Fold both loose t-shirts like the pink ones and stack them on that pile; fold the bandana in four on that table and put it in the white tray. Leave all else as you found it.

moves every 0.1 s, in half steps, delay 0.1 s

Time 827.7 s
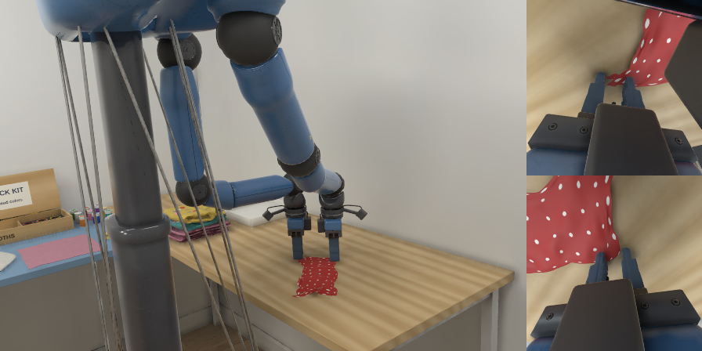C513 R544648599500600500511500599024e517555532 L517648609500600500489500401028e447579572

R500504500 L499508498
R501506502
L500506500
R500508500
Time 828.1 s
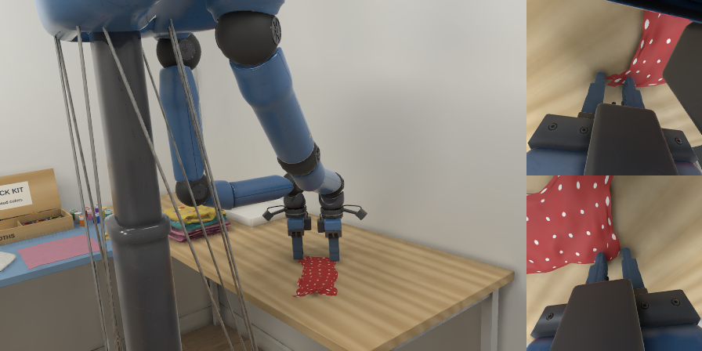C513 R544648599500600500511500599024e517555533 L517648609500600500489500401028e447579572

hold
hold
R500508500501500502495 L500506500500500500494
hold
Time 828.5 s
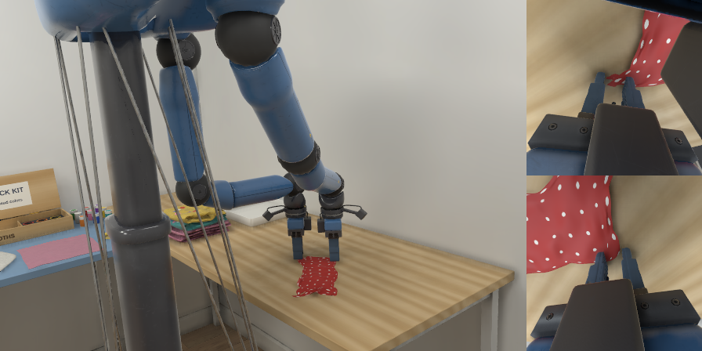C513 R544648599500600500511500599024e518554533 L517648609500600500489500401028e447579572

hold
hold
R500506500
hold
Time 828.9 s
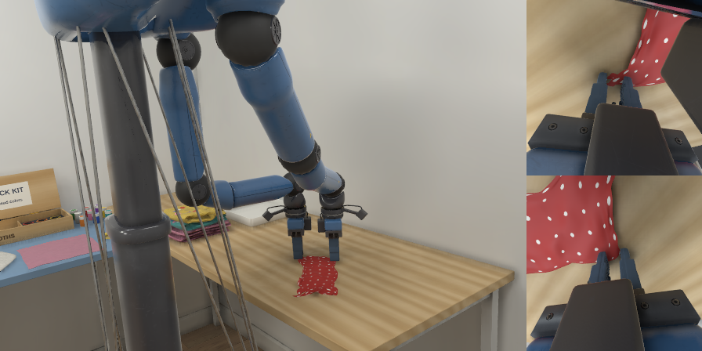C513 R544648599500600500511500599019e518554533 L517648609501600500489500401022e447579572

R500508500502500499494 L498506501500500500493
hold
R500508500
hold
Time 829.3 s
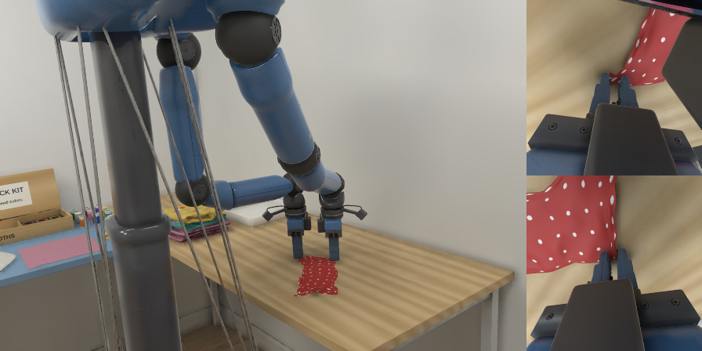C513 R544648599500600500511500599013e517555533 L517648609501600500489500401015e447579572

R500508500500500500497 L498508501501500502497
hold
R501508502500500500497 L498506501501500502496
hold
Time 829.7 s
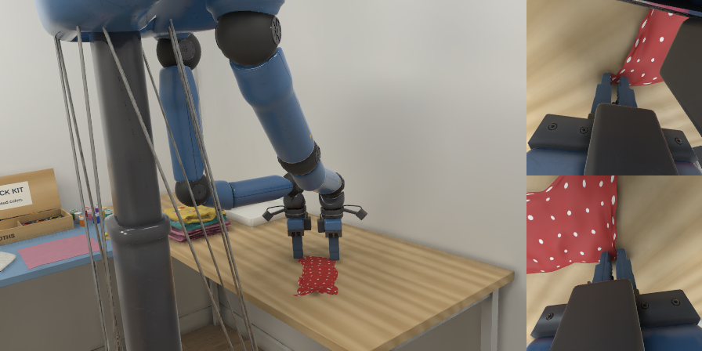C513 R544648599500600500511500599006e518555533 L517648608501600500489501401008e447579572

R500506500500500500497 L501506502498500501497
R500506500
R500508500 L498508501
R500508500
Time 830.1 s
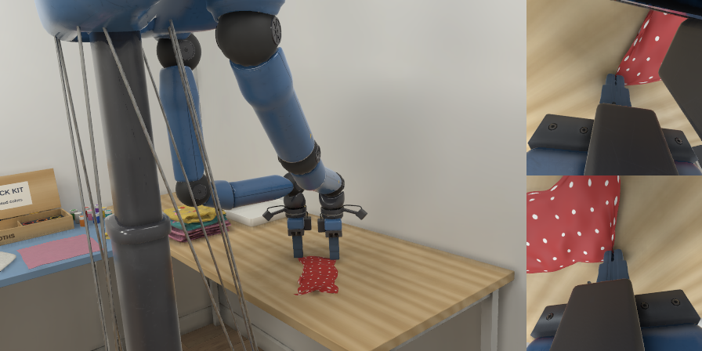C513 R544648600500600500511500599002e518554533 L517648609501600500489500401001e447579572

L498506501
hold
hold
R500508500 L498508501
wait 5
L498506501
hold
L498508501
hold
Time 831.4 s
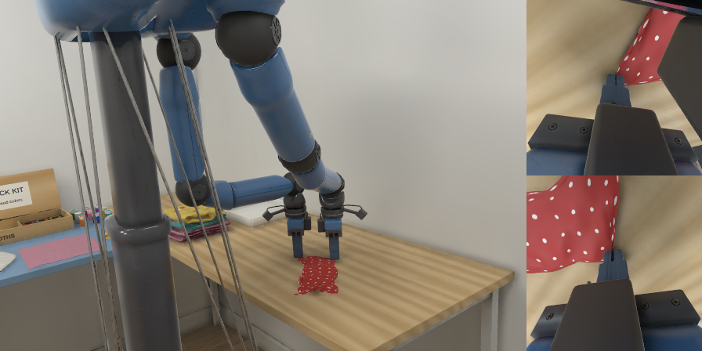C513 R544648600500600500511500599002e518554534 L517648609501600500489500401001e447579572

hold
R500506500
hold
R500508500
hold
L498506501
hold
L498508501
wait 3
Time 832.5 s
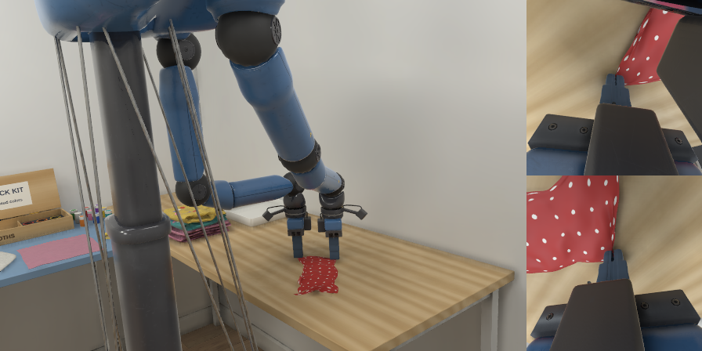C513 R544648600500600500511500599002e518554534 L517648609501600500489500401001e447579572

hold
hold
hold
hold
hold
hold
hold
hold
hold
hold
hold
hold
L498506501
hold
L498508501
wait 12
L498506501
hold
hold
R499500498 L500498500501500502500
R501490497503500501500 L499490498503500501500
R500478496 L499476494503498501500
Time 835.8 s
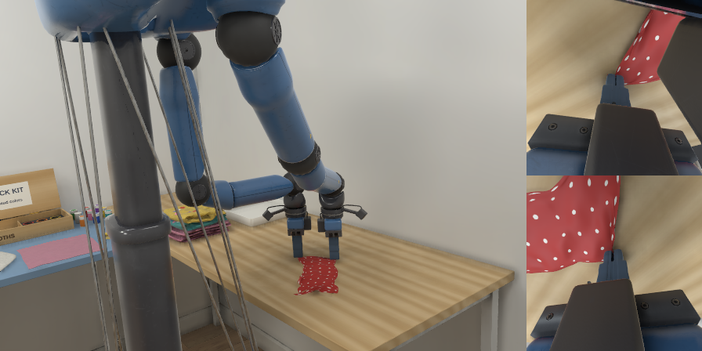C513 R544648600500600500511500599002e518554533 L517647609500600500489500401000e447579572

R499468491504500500500 L498466489504498500500
R497466488 L497464488504500500500
R497474488502498499500 L497472488503500501500
R500488496502498499500
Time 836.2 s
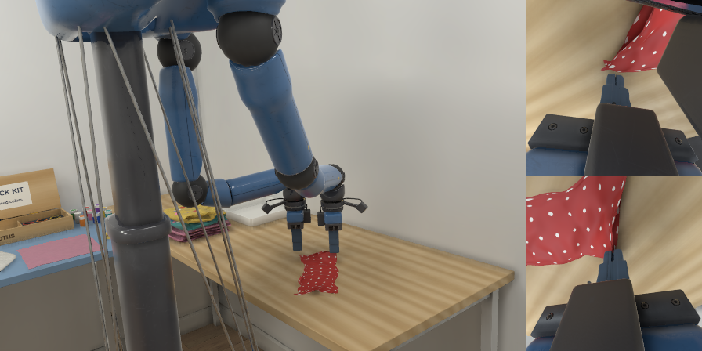C513 R544641598500600503511497599002e515561525 L517640606500600503489503401000e445579571

hold
R501502502
hold
hold
